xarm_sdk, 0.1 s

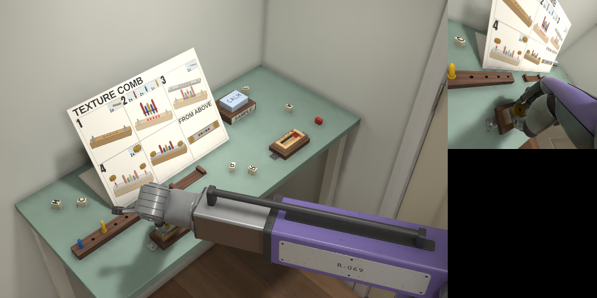R 694 92 62, 0 1 -100, 51 -86 -1, 20, tips 14 29 122, 24 65 123, 6 63 123, -8 28 65, -17 31 57. Base. Camera 115 638 1030, 43 -59 -68, -81 -59 0
arm.set_servo_cartesian([694.4, 91.6, 61.6, -179.6, -0.2, 30.8])
arm.set_gripper_position(185)
arm.move_thumb(13.7, 28.7, 122.3)
arm.move_index(23.7, 64.8, 122.7)
arm.move_middle(5.7, 63.2, 123.2)
arm.move_ring(-8.0, 28.4, 65.5)
arm.move_little(-16.5, 30.9, 56.5)
base.move(0.0, 0.0, 0.0)

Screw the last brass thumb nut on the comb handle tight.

arm.set_servo_cartesian([695.3, 92.2, 61.5, -180.1, 0.5, 26.1])
arm.set_gripper_position(52)
arm.move_thumb(16.7, 41.9, 118.2)
arm.move_index(22.6, 58.4, 121.2)
arm.move_middle(5.7, 56.9, 121.0)
arm.move_ring(-8.0, 28.3, 63.1)
arm.move_little(-16.1, 30.9, 57.0)
